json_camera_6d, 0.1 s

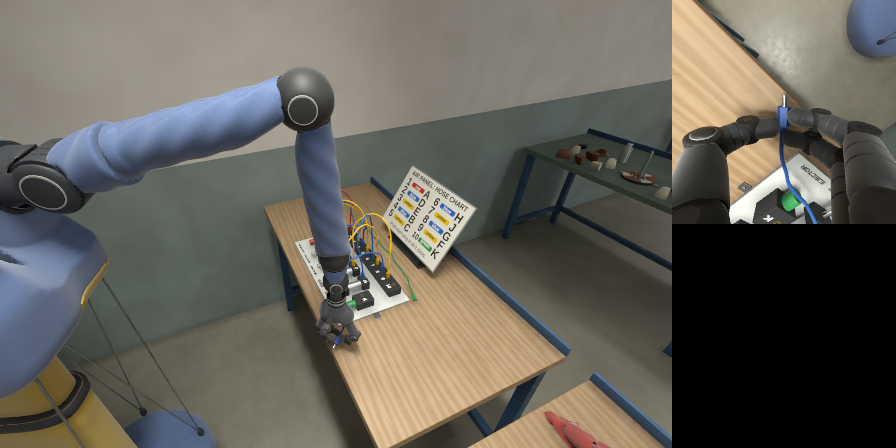R 7 383 1120, 3 83 56, -90 -22 38, 4, tips 0 -16 158, 15 13 160, -15 9 161. Base. Camera 1847, -2 -82 -57
{"arm": {"position": [0.007, 0.383, 1.120], "rotation": [-0.438, 0.512, -0.738, -0.898, -0.225, 0.377], "gripper": 0.004, "thumb": [0.000, -0.016, 0.158], "index": [0.015, 0.013, 0.160], "middle": [-0.015, 0.009, 0.161]}, "base": [0.000, 0.000, 0.000]}

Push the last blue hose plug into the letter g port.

{"arm": {"position": [-0.036, 0.401, 1.135], "rotation": [-0.640, 0.445, -0.627, -0.768, -0.345, 0.539], "gripper": 0.000, "thumb": [0.000, -0.008, 0.153], "index": [0.015, 0.006, 0.157], "middle": [-0.015, 0.000, 0.156]}, "base": [0.000, 0.000, 0.000]}
